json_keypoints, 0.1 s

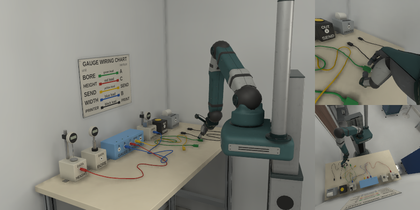R 345 -426 31, 49 -3 -87, -5 -100 0, 15, tips 17 26 106, 17 68 108, 6 43 74. Base. Camera 9 1314 626, 32 -92 -22, -95 -32 -3
{"arm": {"points": [286.4, -422.8, 135.2, 345.9, -408.6, 30.5, 344.1, -443.3, 30.6], "thumb": [17.0, 26.0, 106.2], "index": [17.1, 68.0, 107.6], "middle": [6.1, 43.4, 74.0]}, "base": [0.0, 0.0, 0.000]}

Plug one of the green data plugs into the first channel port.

{"arm": {"points": [293.7, -436.7, 123.0, 353.2, -422.8, 18.2, 351.3, -457.6, 18.3], "thumb": [16.9, 25.8, 106.3], "index": [16.8, 67.9, 107.5], "middle": [5.8, 43.9, 74.4]}, "base": [0.1, 0.0, 0.000]}
